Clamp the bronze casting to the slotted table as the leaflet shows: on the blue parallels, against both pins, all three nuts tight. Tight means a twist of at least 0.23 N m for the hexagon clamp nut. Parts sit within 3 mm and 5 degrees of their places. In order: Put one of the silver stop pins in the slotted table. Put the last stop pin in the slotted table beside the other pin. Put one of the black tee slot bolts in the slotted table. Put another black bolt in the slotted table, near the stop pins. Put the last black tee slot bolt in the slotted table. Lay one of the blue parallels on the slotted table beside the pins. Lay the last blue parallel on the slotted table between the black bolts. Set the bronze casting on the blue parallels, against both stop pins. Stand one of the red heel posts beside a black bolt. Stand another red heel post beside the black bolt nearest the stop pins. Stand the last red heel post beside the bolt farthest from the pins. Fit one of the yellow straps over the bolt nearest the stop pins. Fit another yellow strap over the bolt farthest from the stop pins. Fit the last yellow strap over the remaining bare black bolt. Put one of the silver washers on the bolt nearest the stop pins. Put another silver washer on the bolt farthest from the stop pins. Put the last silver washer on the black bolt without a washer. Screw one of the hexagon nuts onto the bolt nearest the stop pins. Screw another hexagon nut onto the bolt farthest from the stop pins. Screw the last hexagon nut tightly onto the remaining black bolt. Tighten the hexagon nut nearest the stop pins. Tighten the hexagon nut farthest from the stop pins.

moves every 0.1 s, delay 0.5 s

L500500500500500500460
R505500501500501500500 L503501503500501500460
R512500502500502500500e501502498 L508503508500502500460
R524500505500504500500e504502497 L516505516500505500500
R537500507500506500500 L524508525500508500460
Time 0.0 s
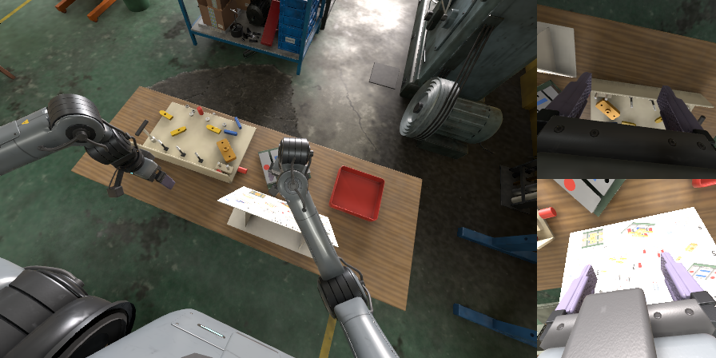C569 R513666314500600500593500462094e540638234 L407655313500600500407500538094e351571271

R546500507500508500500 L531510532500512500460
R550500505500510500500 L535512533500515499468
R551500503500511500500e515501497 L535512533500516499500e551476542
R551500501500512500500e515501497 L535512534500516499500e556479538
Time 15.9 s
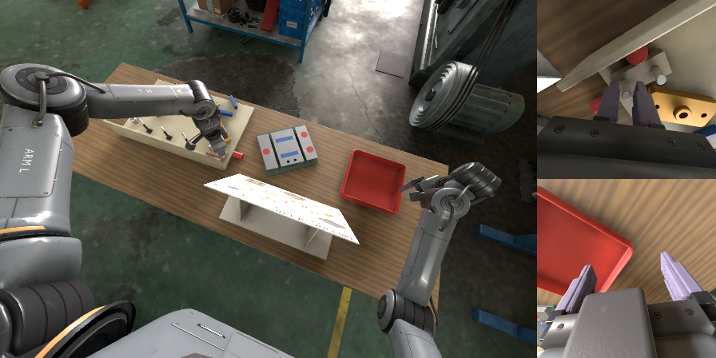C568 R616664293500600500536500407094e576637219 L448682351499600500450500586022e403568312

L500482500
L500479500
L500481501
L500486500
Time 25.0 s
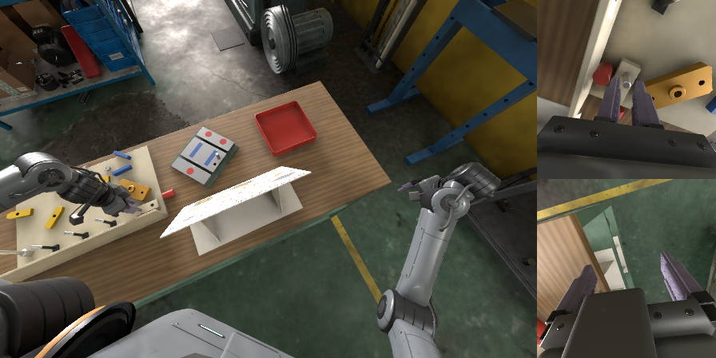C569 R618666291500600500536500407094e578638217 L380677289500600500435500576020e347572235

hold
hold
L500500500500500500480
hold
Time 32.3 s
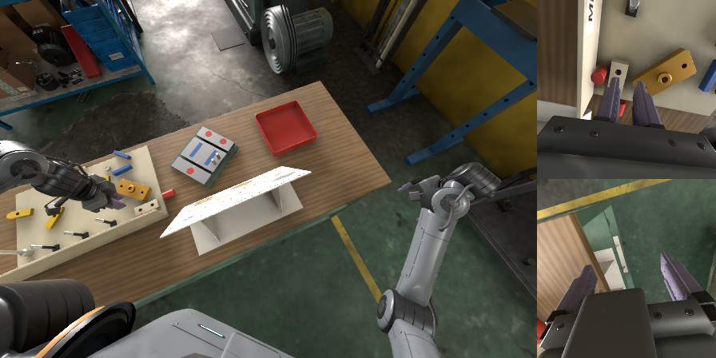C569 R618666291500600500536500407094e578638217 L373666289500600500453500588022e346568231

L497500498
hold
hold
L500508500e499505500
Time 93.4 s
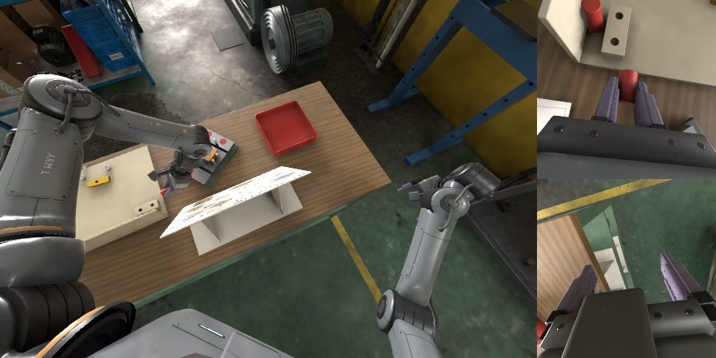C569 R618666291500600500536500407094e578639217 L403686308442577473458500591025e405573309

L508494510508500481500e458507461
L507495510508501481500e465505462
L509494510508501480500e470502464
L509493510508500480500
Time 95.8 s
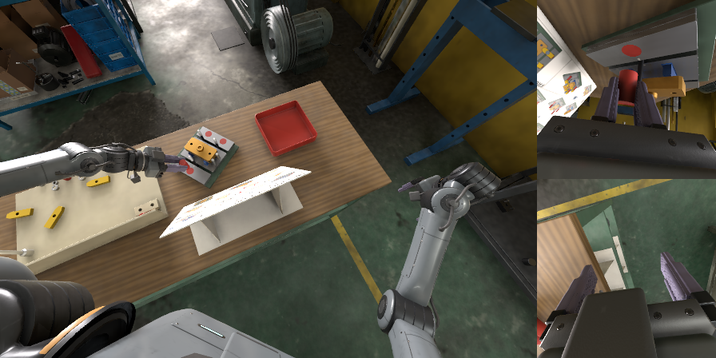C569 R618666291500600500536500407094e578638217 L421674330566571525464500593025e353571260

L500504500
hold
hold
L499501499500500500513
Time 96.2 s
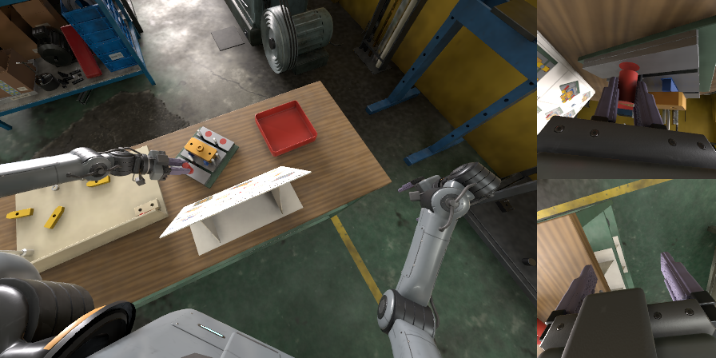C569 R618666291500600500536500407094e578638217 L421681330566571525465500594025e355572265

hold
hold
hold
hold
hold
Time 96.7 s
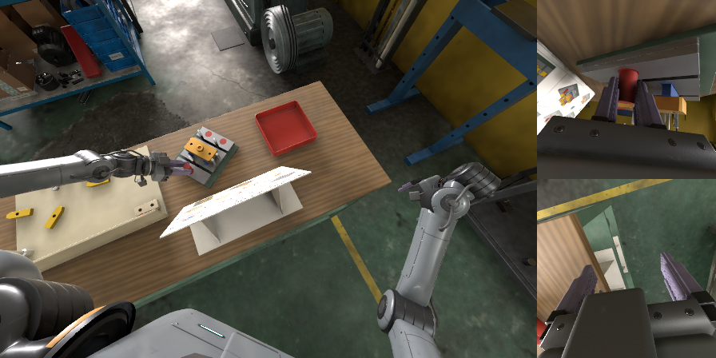C569 R618666291500600500536500407094e578638217 L421682330567570525465500594025e356573267

L501495501
L500487501
L499478499
L497470496500501501500
L491473488503506506500
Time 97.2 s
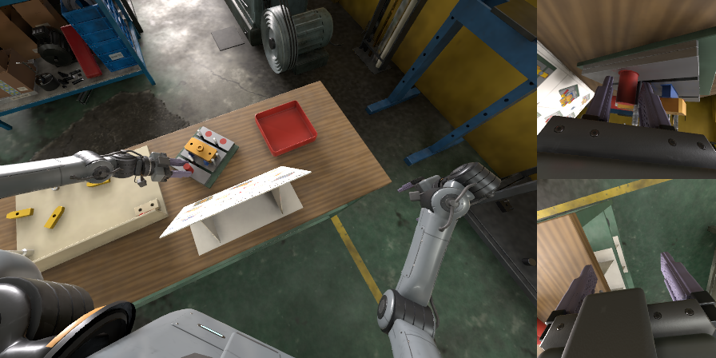C569 R618666291500600500536500407094e578638217 L421683329567570525465500594038e356573267

L483485477508514513500
L479494471510519518500
L478498471510521519500
L479498473509523519500
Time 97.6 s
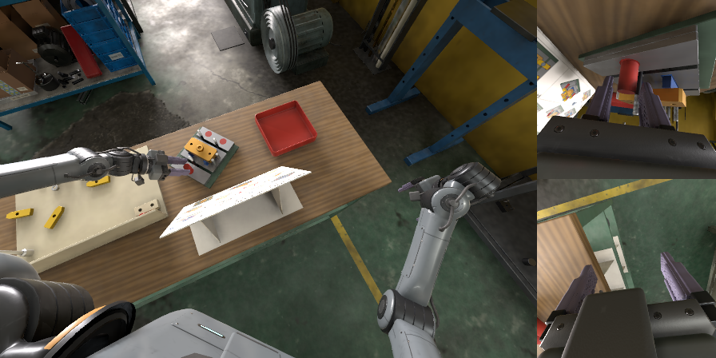C569 R618666291500600500536500407094e578638217 L421677330566570526465499594038e354572263

L479499474508524519500
L480499475507525518500
L481499475505525518500
L481498476504526518500
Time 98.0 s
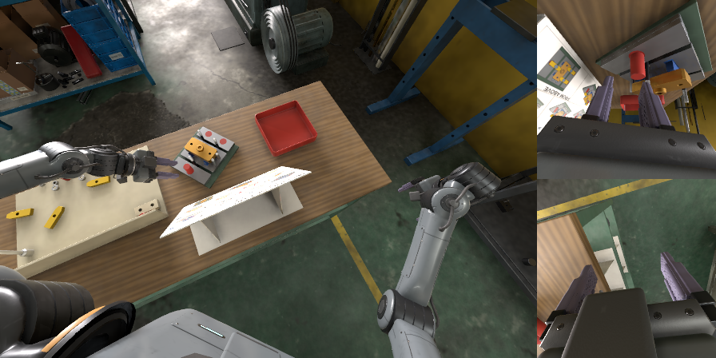C569 R618666291500600500536500407094e578638217 L414669321558579522483485597038e349568250

L480498476503526517500
L479498474501526516500
L479498472499527515500
L478497472498526514500
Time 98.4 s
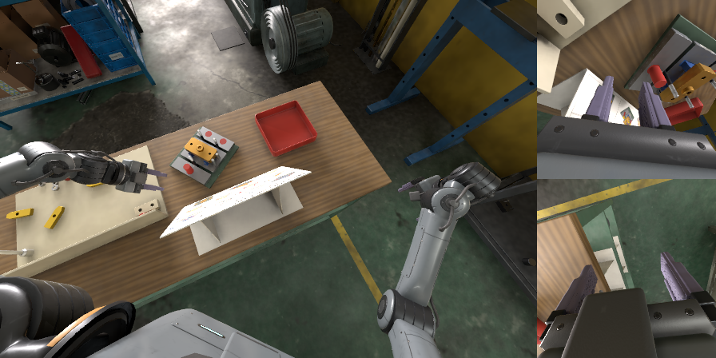C569 R618666291500600500536500407094e578638217 L405669309540590515524473593038e347565243

L477497471498524514500
L481500476498519510500
L490505486498510505500
L496506494499504502500
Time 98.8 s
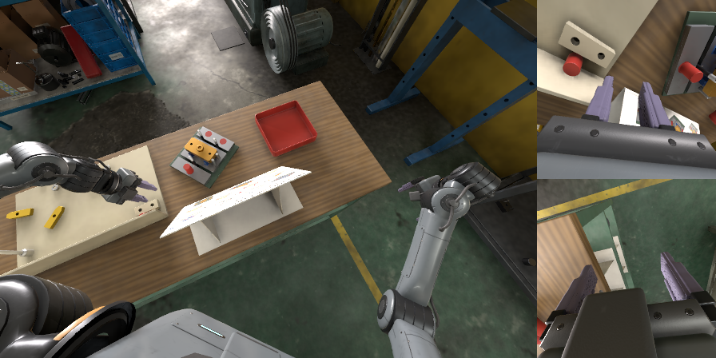C569 R618666291500600500536500407094e578638217 L397668299522597509560479577038e347561239

hold
hold
L500500500
hold
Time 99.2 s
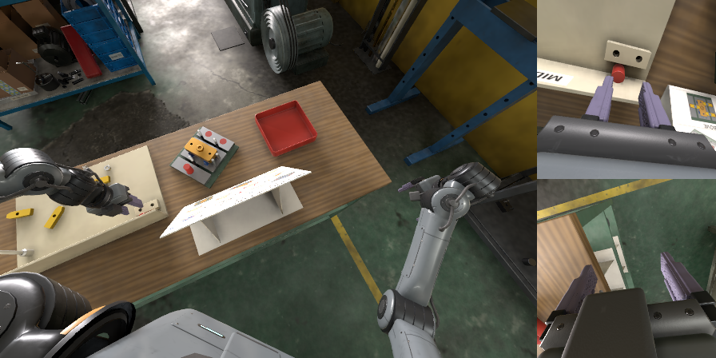C569 R618666291500600500536500407094e578638217 L387667286502600501589498546038e347557236

L500503500
L500508500
L501517500e500508508
L501526500
L500528500
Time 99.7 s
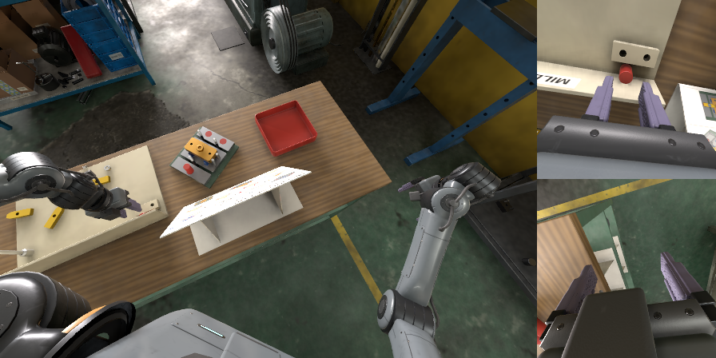C569 R618666291500600500536500407094e578638217 L386668284500600500590500543038e347557237

L500524499
L500517500
L500511500
L500506500
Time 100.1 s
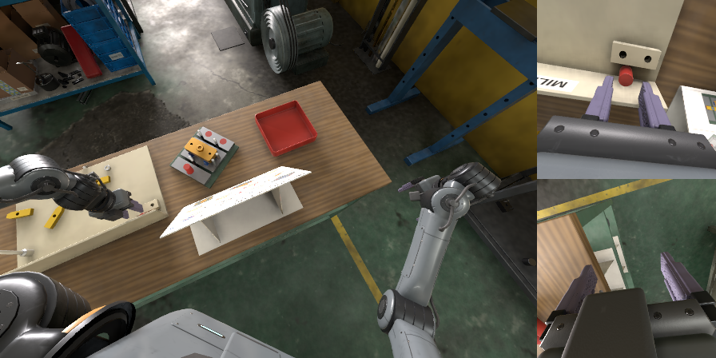C569 R618666291500600500536500407094e578638217 L386671284500600500590500543038e347559239

L500502500
hold
L500500500
hold
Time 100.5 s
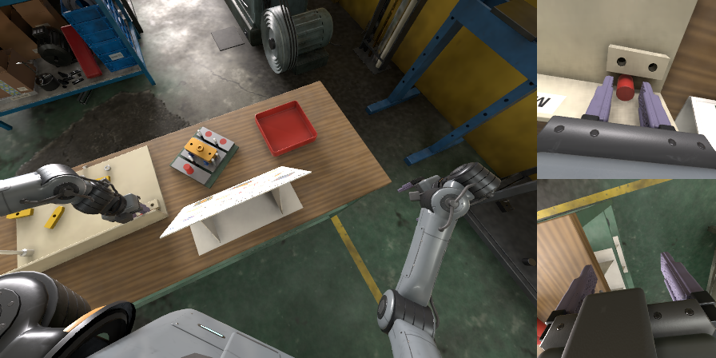C569 R618666291500600500536500407094e578638217 L386683284500600500590500543038e348562245

L500500500500500500462
hold
hold
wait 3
L500496500
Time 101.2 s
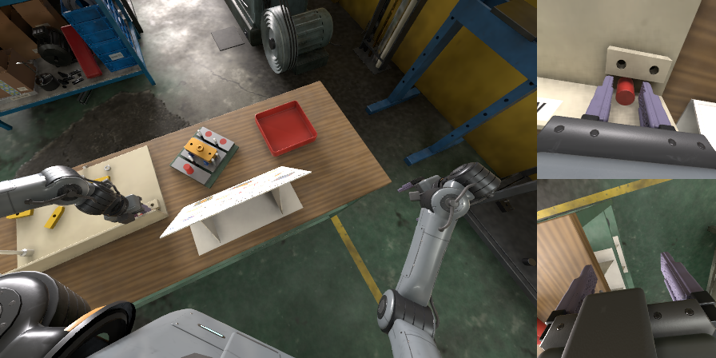C569 R618666291500600500536500407094e578638217 L386685284500600500590500543038e348562246

L500488500
L500474500
L500459500
L500454500e498491474
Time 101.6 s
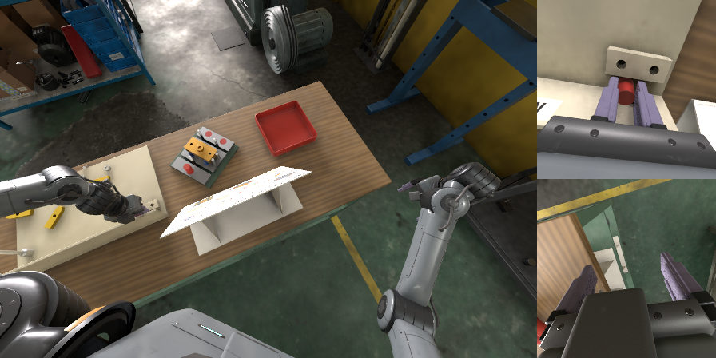C569 R618666291500600500536500407094e578638217 L386685284500600500590500543025e348562246

L500456500e499493477
L506467507e500500493
L514483518e501508516
L523495529
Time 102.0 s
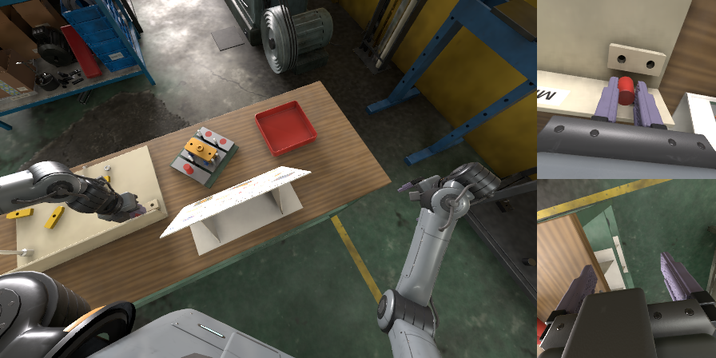C569 R618666291500600500536500407094e578638217 L386679284500600500590500543025e348560242

L529499538500501500500
L533500542
L534500542500501500500
L534500542500502500500
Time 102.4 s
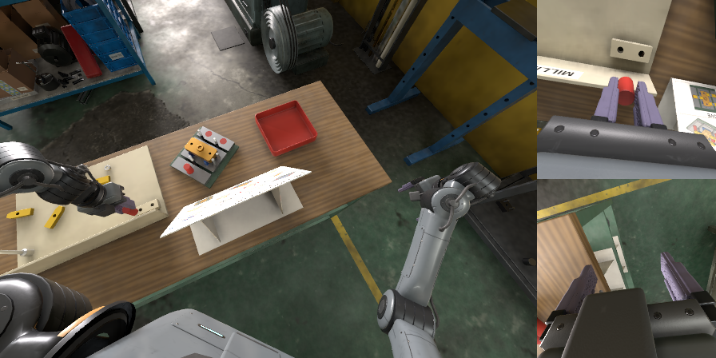C569 R618666291500600500536500407094e578638217 L388659286500600500590500543025e347557234

L533500542
L533500542500501500500
L533500542500502500500
L533500542e532509541
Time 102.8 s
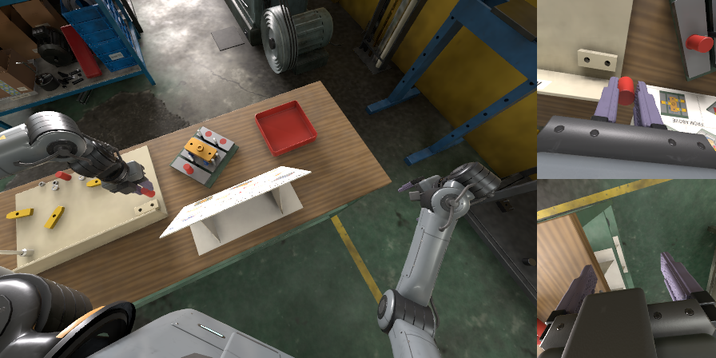C569 R618666291500600500536500407094e578638217 L401659303500600500591500542025e350564253

L533501542501501500500e535501540
L533500542501502500500e536495536
L533500542e539490534
L534500542500501500500e544484533
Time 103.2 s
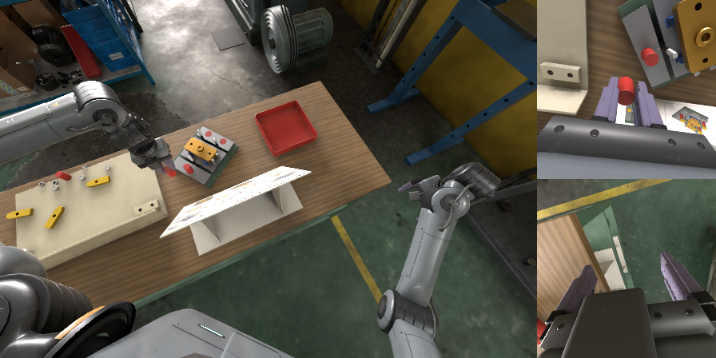C569 R618666291500600500536500407094e578638217 L415659322500600499592500540025e360571275

Re500501501 L533500542e548483531
Re500501500 L532499541501501500500e550485527
L530500539501501500500e548492522
L523507531501501500500e540502516
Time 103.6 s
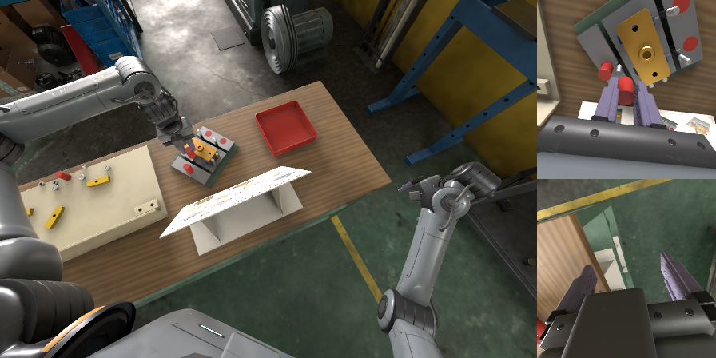C569 R618665291500600500536500407094e578638217 L430660340500600500593500537025e375573292

L514520518
L506527506
L501525501
L499516500
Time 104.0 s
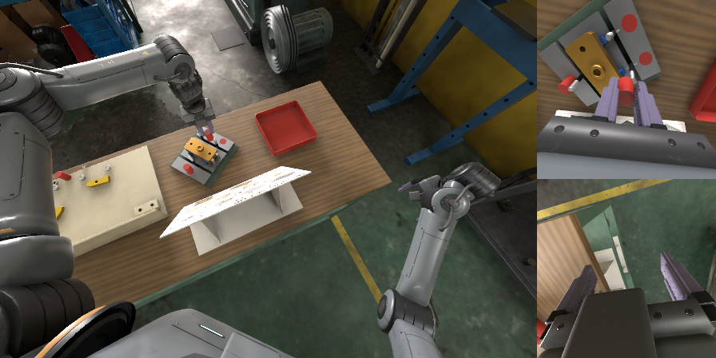C569 R618666291500600500536500407094e578638217 L444660359500600500593500536025e396566306

hold
hold
hold
L500506501
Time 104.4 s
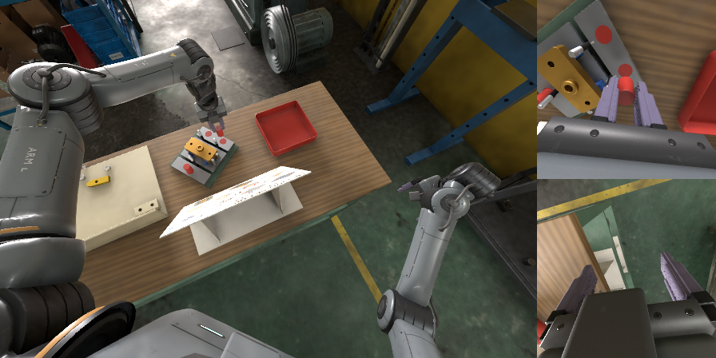C569 R618666291500600500536500407094e578638217 L450669366500600500593500536025e410570311

L500513501
L500517500
L499517500
L499513500
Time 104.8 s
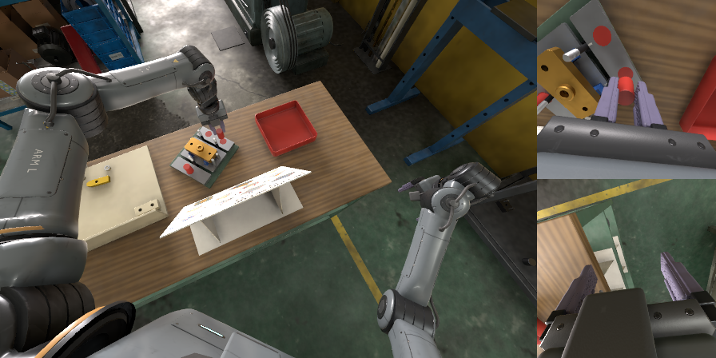C569 R618666291500600500536500407094e578638217 L450671366500600500593500536025e411572311

L500508500
L501503501
hold
L500500500
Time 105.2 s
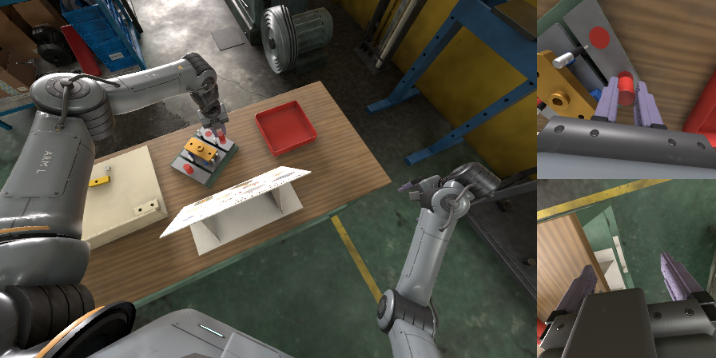C569 R618666291500600500536500407094e578638217 L450676366500600500593500535025e412575311

hold
L500501500500500500511
hold
hold
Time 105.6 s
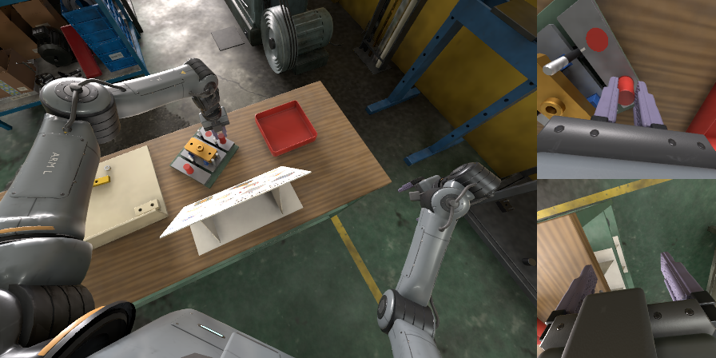C569 R618666291500600500536500407094e578638217 L450680366500600500593500536025e414577311

hold
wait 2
L500499500
L500493500
L500485500
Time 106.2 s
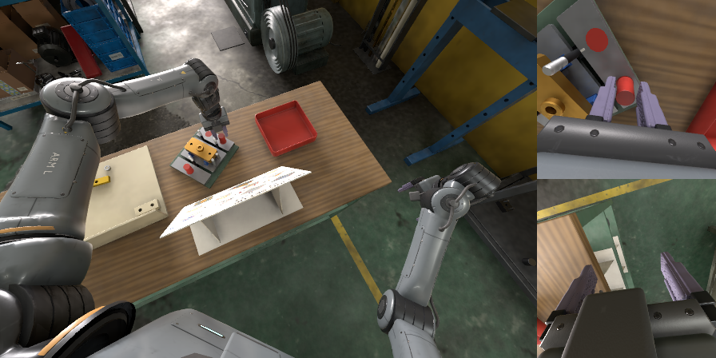C569 R618666291500600500536500407094e578638217 L450680366500600500593500536032e414577311

L500477500
L499473500
L499475500
L500481500
L500489500
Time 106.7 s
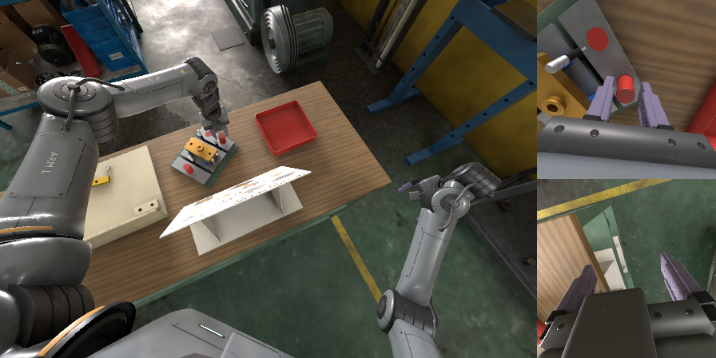C569 R618666291500600500536500407094e578638217 L450679366500600500593500535036e413577311

hold
hold
hold
B497502498
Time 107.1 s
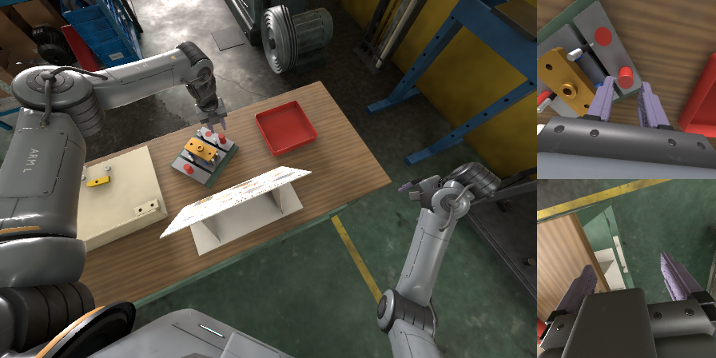C569 R618666291500600500536500407094e578638217 L450668366500600501593500536036e410571311

B490508490
B479517480
L498501498 B468526471
B460532464
B456536459
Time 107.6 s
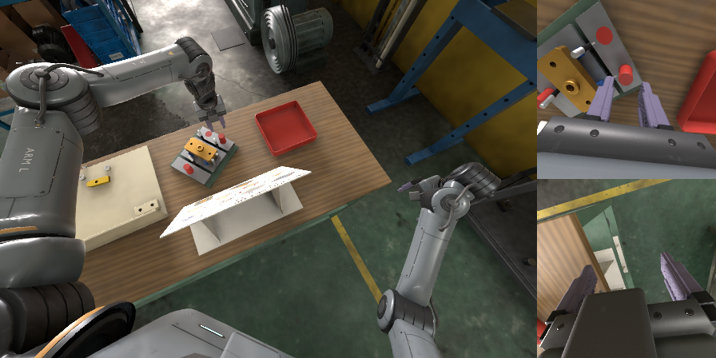C569 R618666291500600500536500407094e578638217 L450666366500600500593500536036e409570311

B455538457
B457537458
B461533463
B468527470
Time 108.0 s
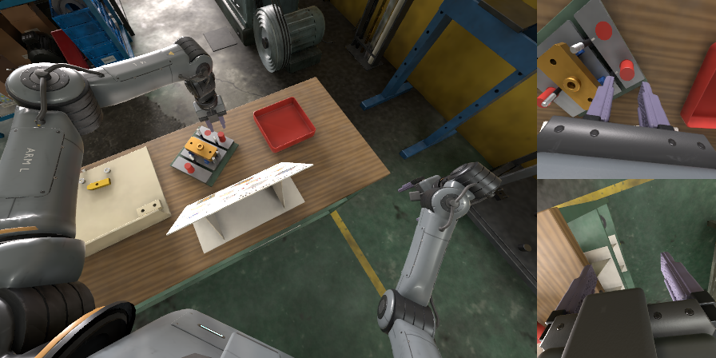C570 R613665287500600500535500406094e572638213 L446666365500600500594500534036e405570309

B477519479
B488509488
hold
hold
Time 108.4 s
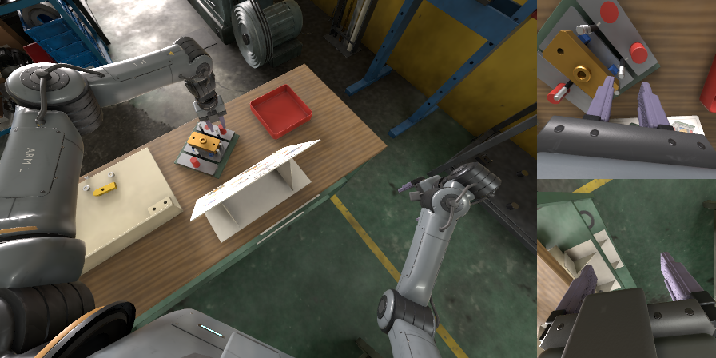C568 R619665289500600500534500406094e577638215 L452666368500600500594500533036e411569314

hold
hold
hold
hold
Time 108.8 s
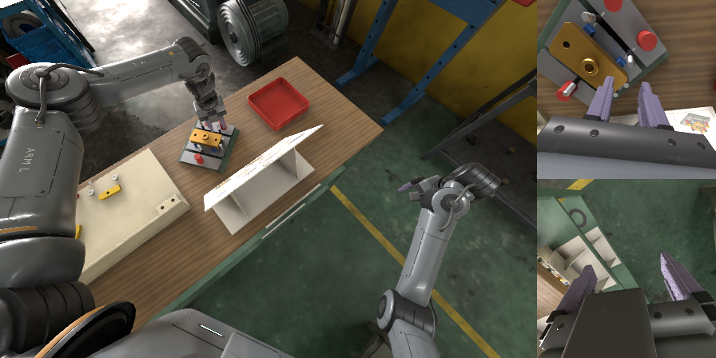C569 R619666291500600500534500406094e577639217 L452667370500600500594500534036e411570315

L492500497500500500503
L482500492
L468501486501501500500
L458501481502502500500
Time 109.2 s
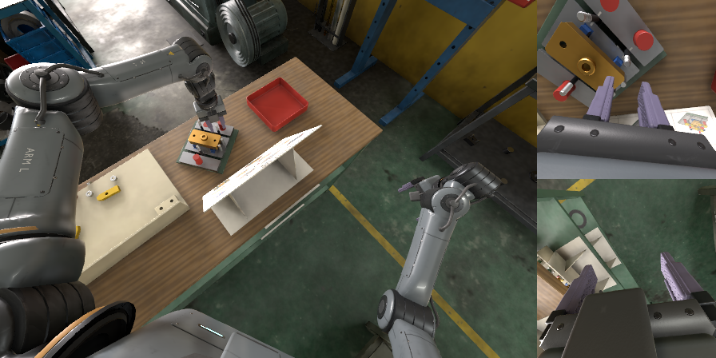C569 R618666289500600500535500406094e577639215 L450666365500600500594500535036e410570310

L452501478502502500503
L450501477
L450502477501501501500
L450503477502502501500
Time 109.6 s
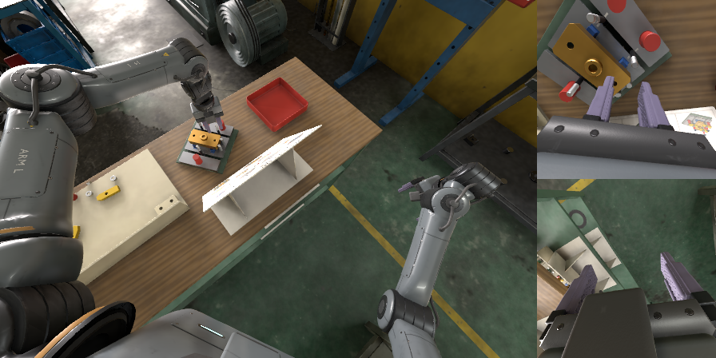C569 R618666289500600500535500406094e577639215 L448666364500600500594500535036e405570309

L450503477502502501500
L450503478502502501500
L451503478502502500500
L451504477502502500500
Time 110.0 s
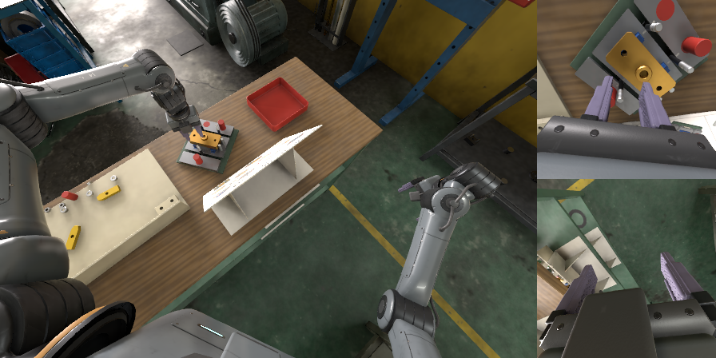C569 R618666289500600500535500406094e577639215 L426667355500600503595499533039e385569299

L450504478503503501500
L450503478503503501500
L451503478502502501500
L450503478502502501500
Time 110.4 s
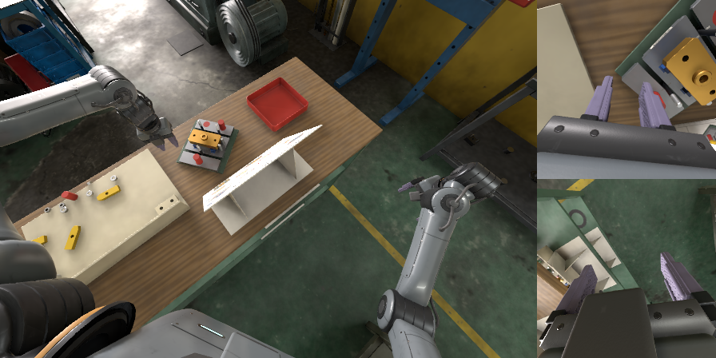C569 R618666289500600500535500406094e577639215 L404668345499600507595499530039e368569285

L450503478503502501500e486502461
L450504477503502501500e488504461
L450504478502502500500e491503466
L450503478502502500500
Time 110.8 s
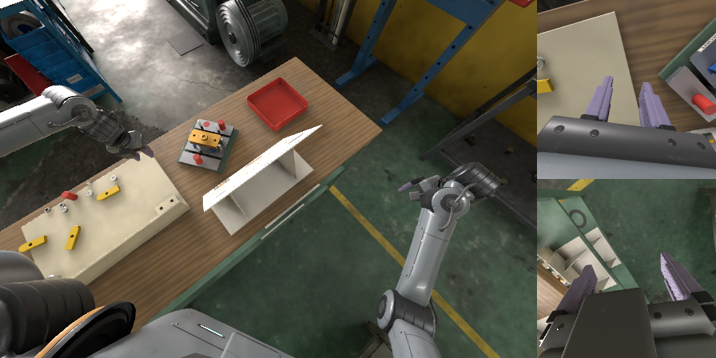C569 R618666289500600500535500406094e577639215 L382669335498599510597499526039e355569267

L450503478502502501500
L451503477502502501500
L451503478502502501500e498501479
L450503478502501501500
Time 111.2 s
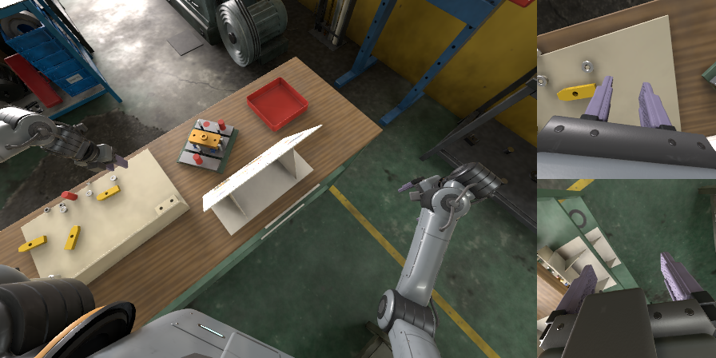C569 R618666289500600500535500406094e577639215 L362670326497599514597499523039e349570250

L451503478502501501500
L455503479502501501500
L465502484501501501500
L478501490
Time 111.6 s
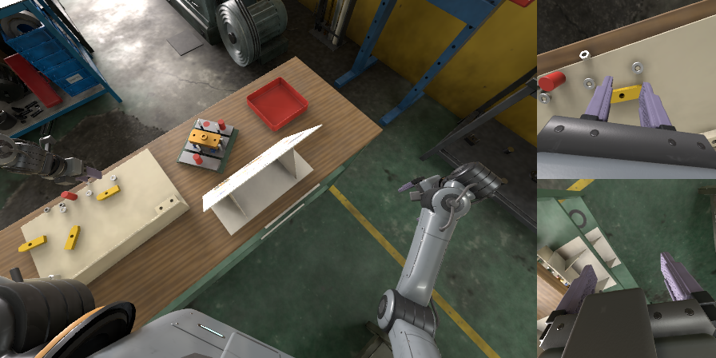C569 R618666289500600500535500406094e577638215 L338672315498598517598499519039e347569238

L490501496
hold
hold
hold
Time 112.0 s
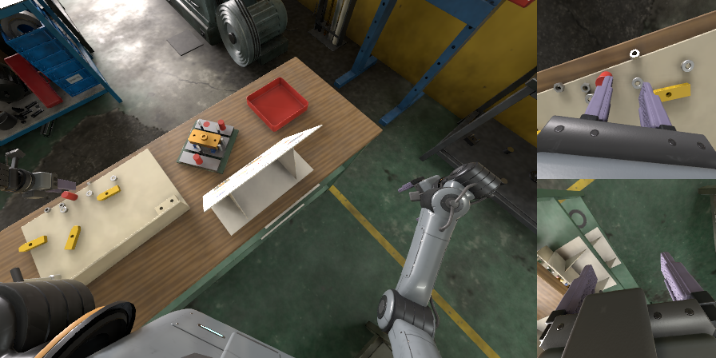C569 R618666289500600500535500406094e577639215 L318674307497598520598500518039e346569232

L500507500501500500500
L500516500
L500522499e501510507
L500523500
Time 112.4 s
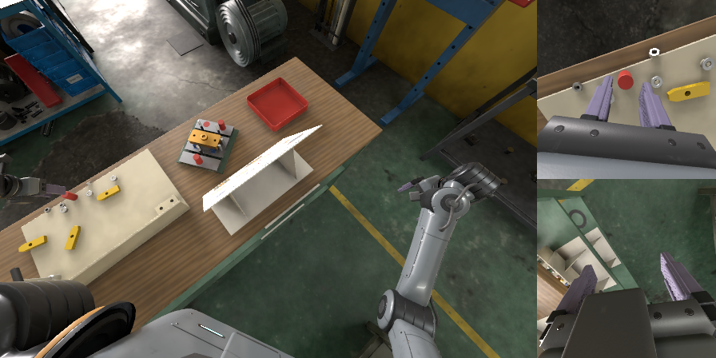C569 R618666289500600500535500406094e577639215 L310674303496598520599500517039e346569233

L500518501
L500511500
L500505500
hold
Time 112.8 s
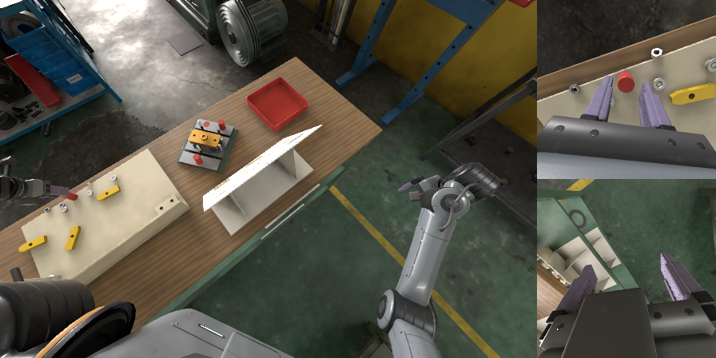C569 R618666289500600500535500406094e577639215 L310679303497598521599500517039e346570234

L500500500
hold
L500500500500500500461
hold
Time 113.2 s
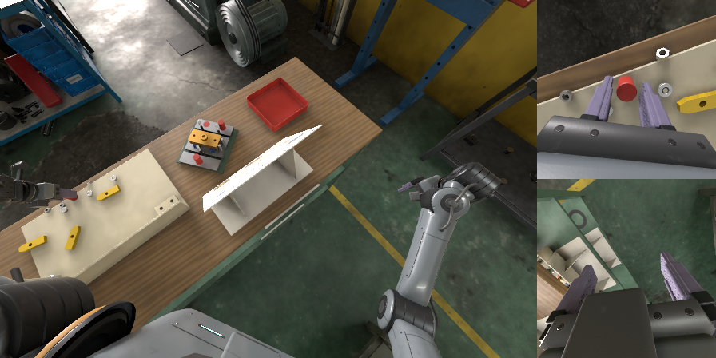C569 R618666289500600500535500406094e577639215 L310686303496598521599500517039e347573237

hold
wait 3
L500499500
L503492502
L508485505
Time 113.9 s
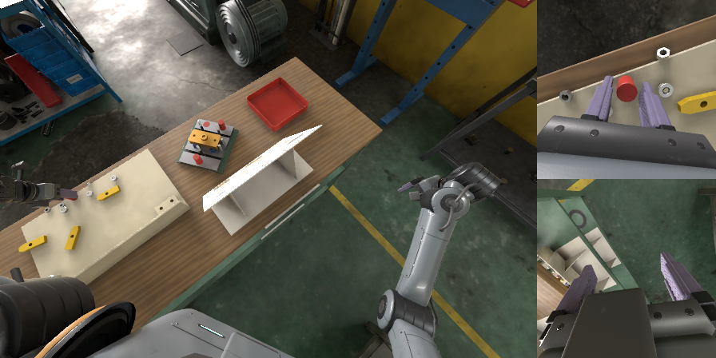C569 R618666289500600500535500406094e577639215 L310686303496598521599500517038e347573238

L520484514499501500500
L533485524
L542488530500502500500e501500506
L545491531e501503511
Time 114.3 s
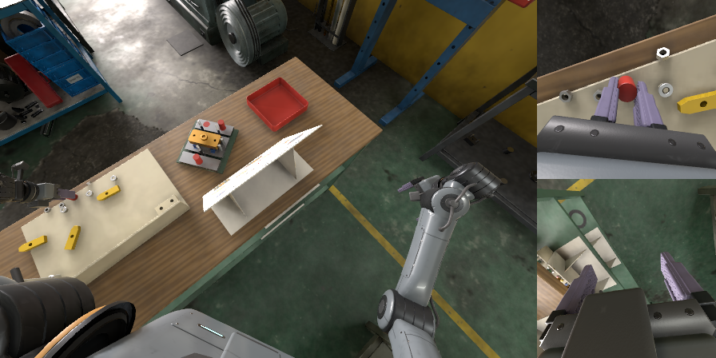C569 R618666289500600500535500406094e577639215 L310686303496598521599500517025e347573238

L545492531500502500500e502502517
L544492531500503500500e503501521
L545491532500503500500e505500522
L545492531500503499500
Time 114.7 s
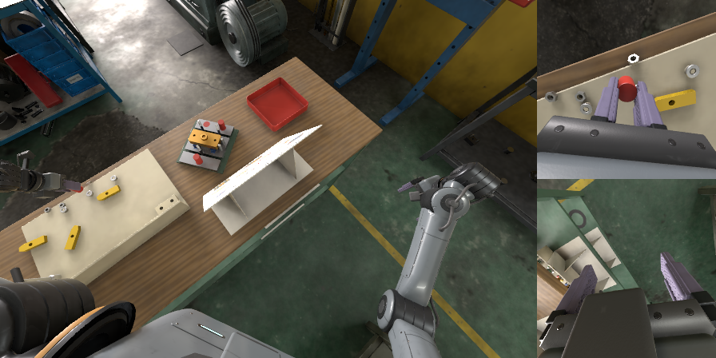C569 R618666289500600500535500406094e577639215 L321679310496598521599500516025e346570237

L545492531500503499500
L545492530500503500500
L545491531500503500500
L545492531500503500500
